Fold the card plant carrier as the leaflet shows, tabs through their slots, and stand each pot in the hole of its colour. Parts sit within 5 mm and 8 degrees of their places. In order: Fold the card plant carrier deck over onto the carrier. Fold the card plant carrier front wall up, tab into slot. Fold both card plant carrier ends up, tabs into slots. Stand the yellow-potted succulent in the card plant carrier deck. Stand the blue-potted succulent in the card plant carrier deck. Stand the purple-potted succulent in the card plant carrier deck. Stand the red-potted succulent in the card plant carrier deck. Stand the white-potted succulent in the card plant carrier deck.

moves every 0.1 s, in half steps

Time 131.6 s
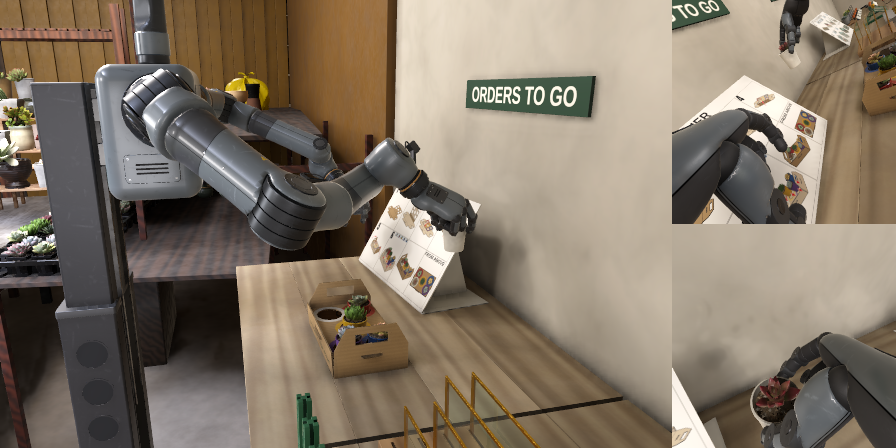C516 R565579506529583548582504443031t516514624i526576625m506545563r487542557e483547421 L514600595518595475428530563039t517491616i527416617m506457574r487460567e414518638

R394500505501502502500e469514472
R396510505501502502500e467518478
R396518505500502500500e467520482
R398524504500504500500e466524485
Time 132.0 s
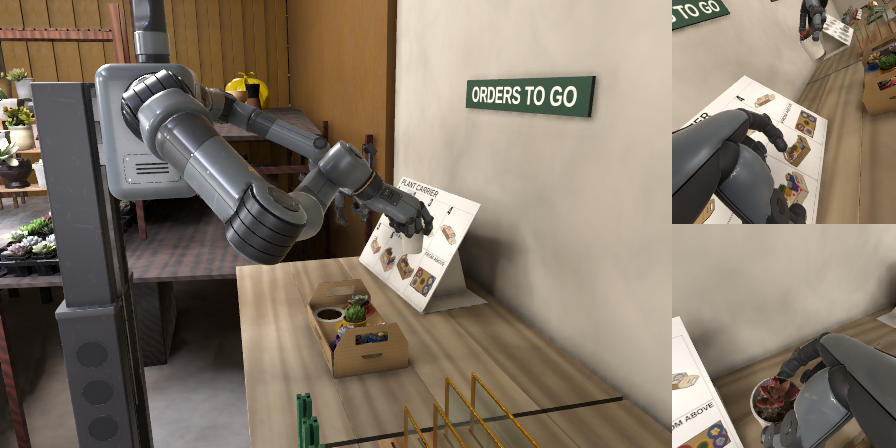C516 R540581507530583548581504441031t516514624i526576625m506545563r487542557e476551416 L514600595518595476428530563039t517491616i527416617m506457574r487460567e414518638

R399530501e465526488
R400538503501502502500e464528490
R403544501e462528494
R408550501501502502500e460528495
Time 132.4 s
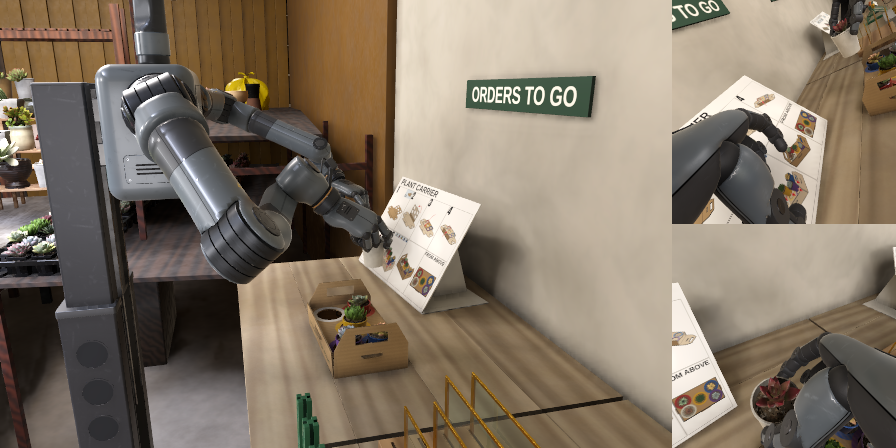C516 R518589508531583547580505440031t516514624i526576625m506545563r487542557e468557413 L514600595518595476428530563039t517491616i527416617m506457574r487460567e414518638

R411558500e459528497
R418564499500502500500t504513499r500501500e459526497
R425572495e459524497
R438572494e463518495
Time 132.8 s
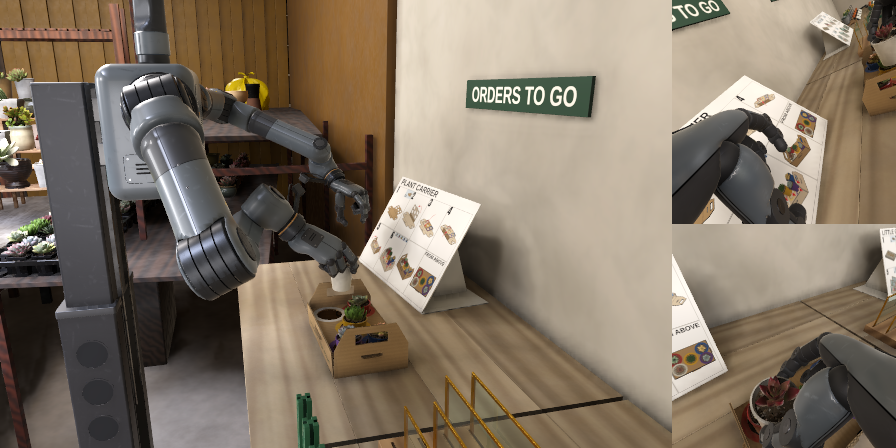C516 R503602507532583547579504439031t517513624i526576625m506545563r486543557e459562412 L514600595518595476428530563039t517491616i527416617m506457574r487460567e414518638

R454564495e472514498
R474544497
R490520498
hold
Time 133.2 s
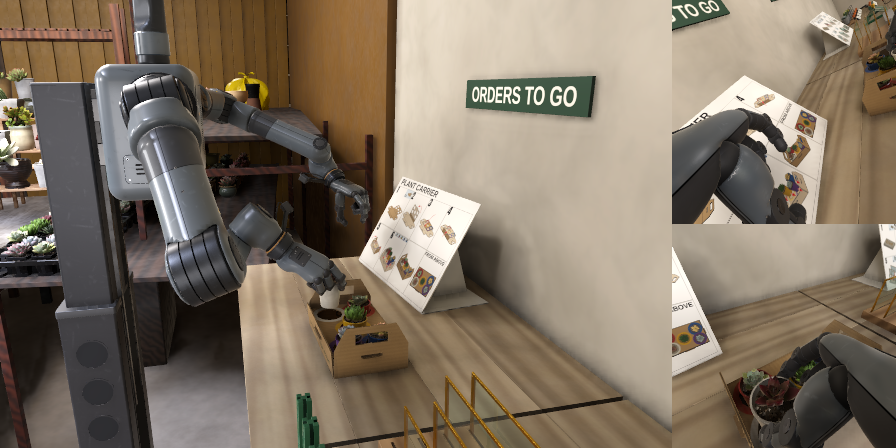C516 R496611507531582547579505439031t518513624i526576625m506545563r486543557e455565412 L514600595518595476428530563039t517491616i527416617m506457574r487460567e414518638

Rt501513498
hold
R499506498
R501520497
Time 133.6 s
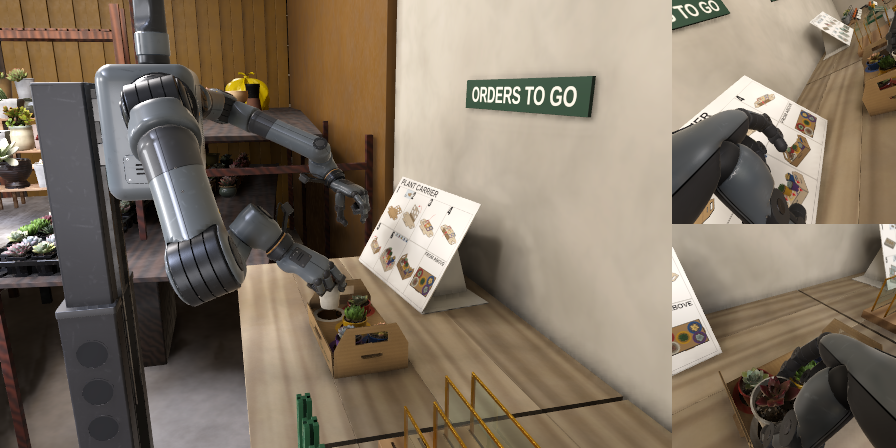C516 R496612506531583547579505439031t517514623i526576625m506545563r486543557e455565412 L514600595518595476428530563039t517491616i527416617m506457574r487460567e414518638

R503532496
R501540497
R499544498e498506505
R500544500e493508508
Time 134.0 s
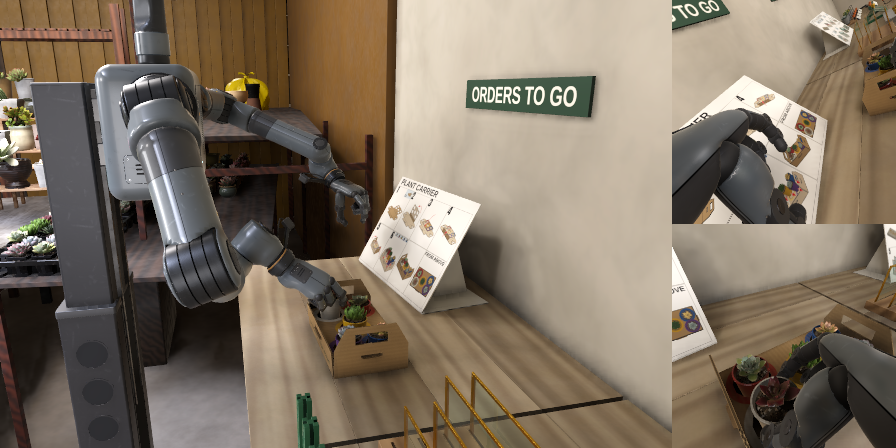C516 R497622506531583547579505439031t516514623i526576625m506545563r486543557e454566412 L514600595518595476428530563039t517491616i527416617m506457574r487460567e414518638

R500536500e481512507
R499526498e478514504
R497514499e484510503
R500504500
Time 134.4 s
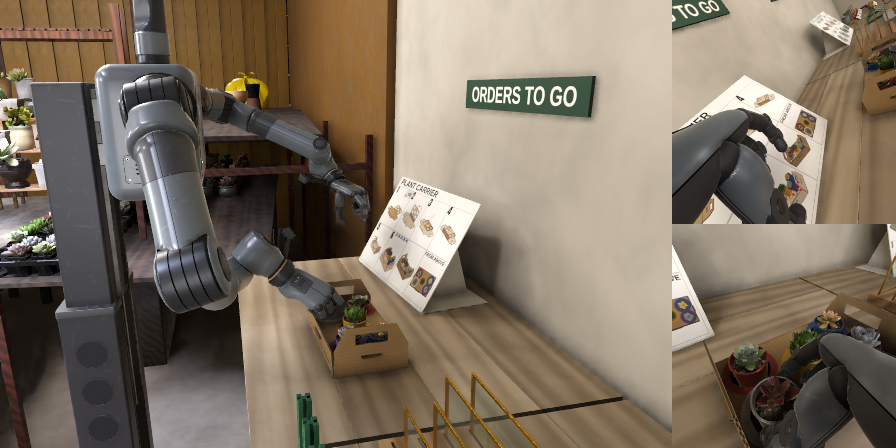C516 R497626506531583547579505439031t517514623i526576625m506545563r486543557e450568413 L514600595518595476428530563039t517491616i527416617m506457574r487460567e414518638

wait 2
Rt501509500i499491499
Rt501503500i500497500
Rt500499500i500501500
Rt500499500i500501500
Rt500498500i500502500
Rt500498500i500502500
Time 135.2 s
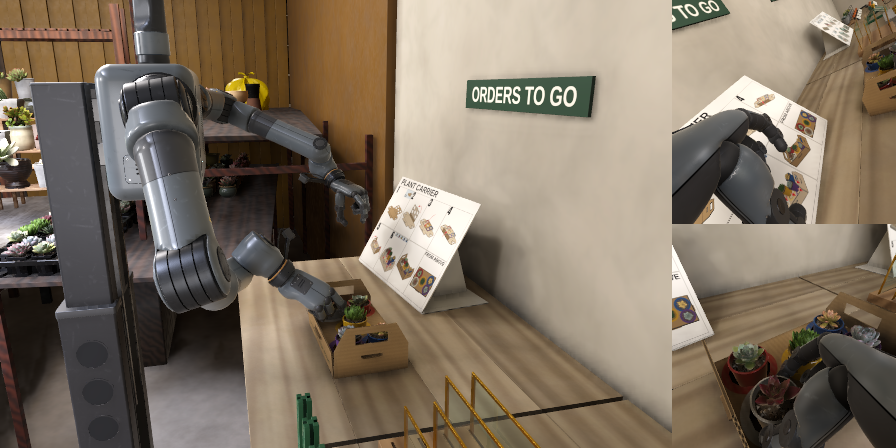C516 R497627506531583547579505439034t517511624i526579625m506545563r486543557e450568413 L514600595518595476428530563039t517491616i527416617m506457574r487460567e414518638

Rt500496500i500503500
hold
Rt500499500i500502500
hold
R500496500
R500472500
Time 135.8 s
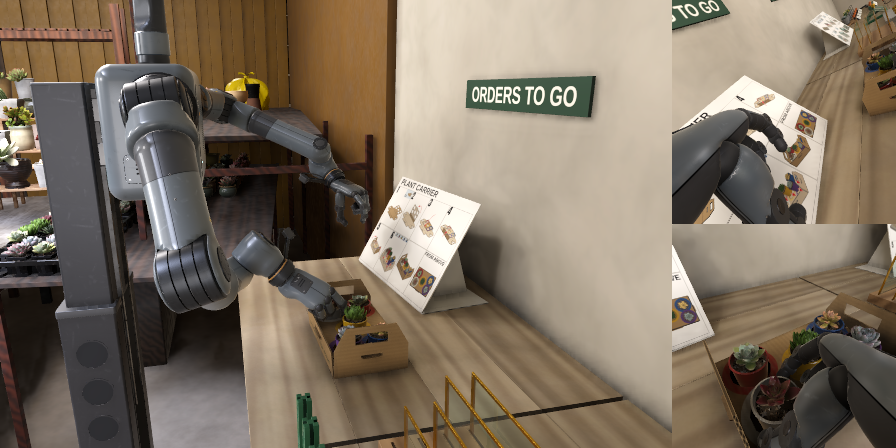C516 R497626506531583547579505439038t517509623i527581625m506545563r486543557e450568414 L514600595518595476428530563039t517491616i527416617m506457574r487460567e414518638

R504446498i500501500m500499504r500499504
R517426494497498499500t500501500m500498507r500498506e516482488
R536416487494496496500m500498507r500498507e528472485
R550416474492494493500m500500506r500499505e530462475
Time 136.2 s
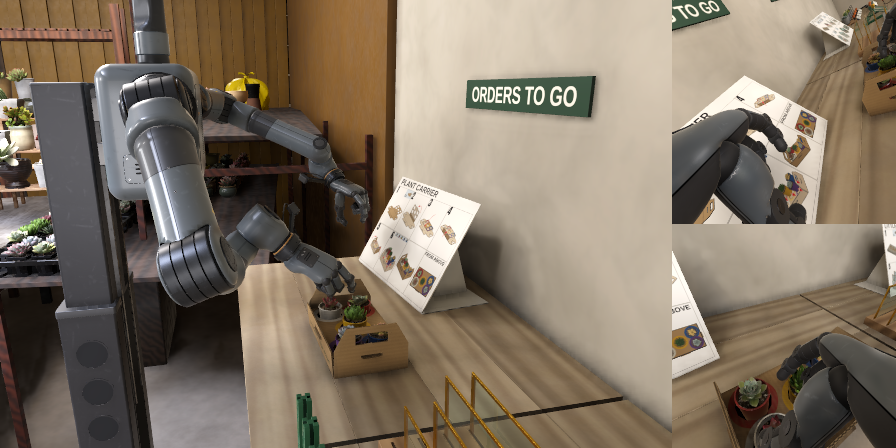C516 R502609504532583545581501441036t517510623i527582625m506543570r487540563e453564411 L514599595518595476428530563039t517491616i527416617m506457574r487460567e414518638

R554424464490492489500m500501505r500500504e526452466
R539438462491492491500r500500502e517452466
R521452466492494493500e505458469
R506474480r500500501e500476482
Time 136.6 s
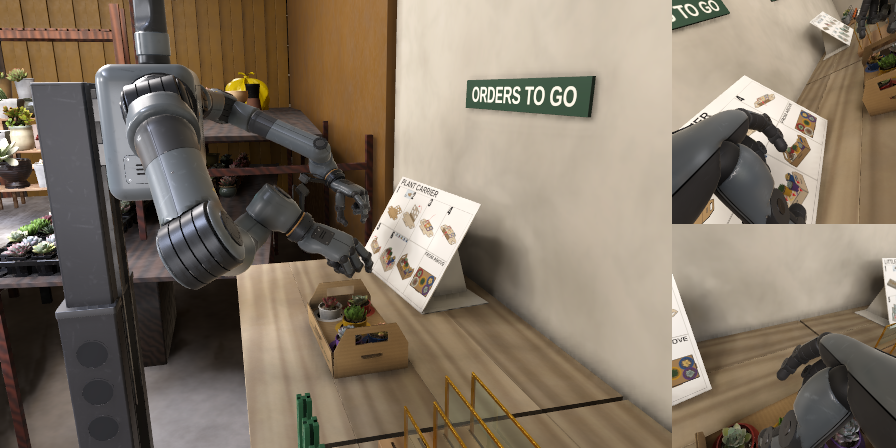C516 R509597496534584542583493445037t517510623i527582625m506544574r487540566e457554403 L514599595518595476428530563039t517491616i527416617m506457574r487460567e414518638

R501492493
R500500500
hold
hold
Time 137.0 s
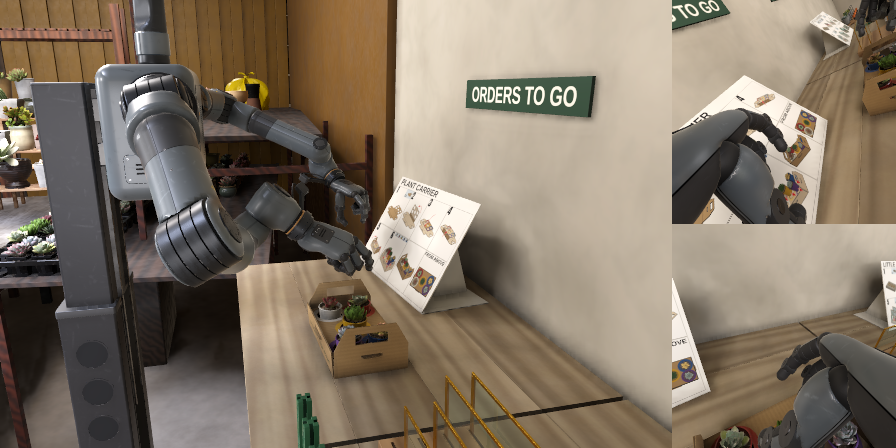C516 R509597496535584541583493445037t517510623i527582625m506544575r487540567e457553402 L514600595518595476428530563039t517491616i527416617m506457574r487460567e414518638

hold
hold
hold
hold
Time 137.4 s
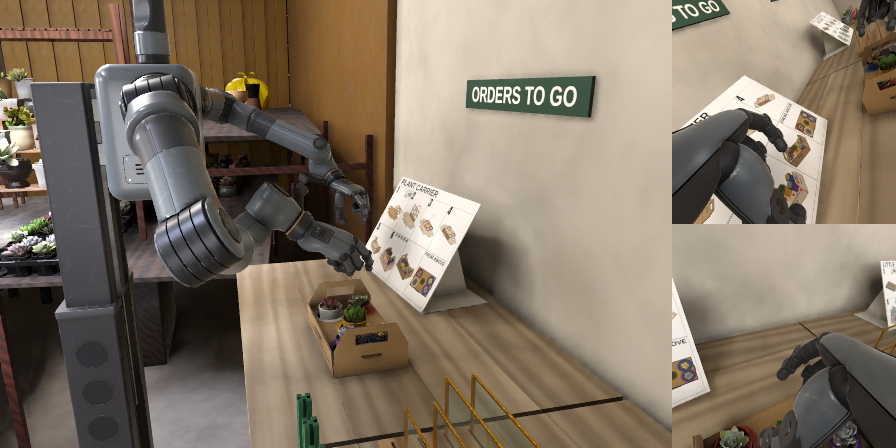C516 R509597496535584541583493445037t517510623i527582625m506544575r487540567e457553402 L514600595518595476428530563039t517491616i527416617m506457574r487460567e414518638

hold
hold
hold
hold
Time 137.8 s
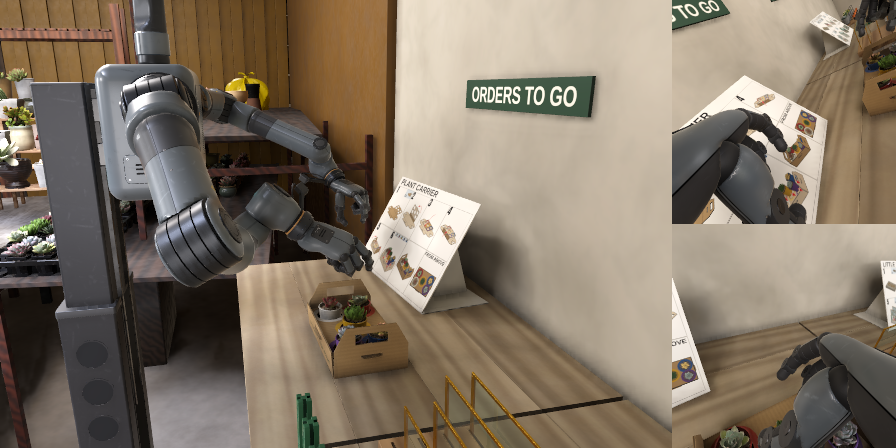C516 R509597496535584541583493445037t517510623i527582625m506544575r487541567e457553402 L514600595518595476428530563039t517491616i527416617m506457574r487460567e414518638

hold
hold
hold
hold
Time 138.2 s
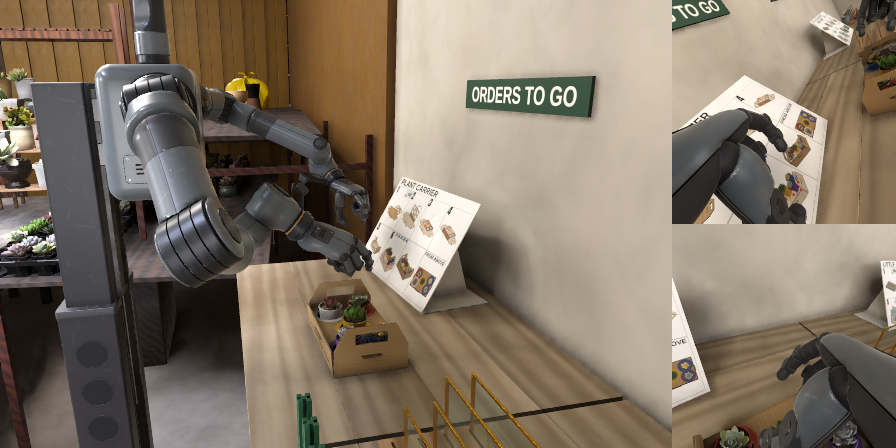C516 R509597496535584541583493445037t517510623i527582625m506544575r487541567e457553402 L514600595518595476428530563039t517491616i527416617m506457574r487460567e414518638

done
